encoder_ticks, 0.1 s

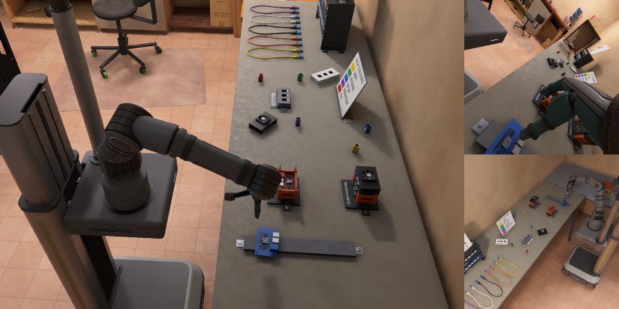R joints 62 30 46 88 15 81 -111, 440 -95 132, 2 -1 -100, 2 100 -1, 76, tips 12 -6 104, 18 81 107, 3 85 105. Torso joints 512. Base. Camera 407 -812 1000, -3 71 -70, 100 5 1
2750,2385,2567,3050,2213,2969,786,76,12,-6,104,18,81,107,3,85,105,512,0,0,2048

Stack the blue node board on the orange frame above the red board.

2710,2495,2522,2943,2166,2974,795,63,12,-1,104,18,76,105,3,73,105,512,0,0,2048
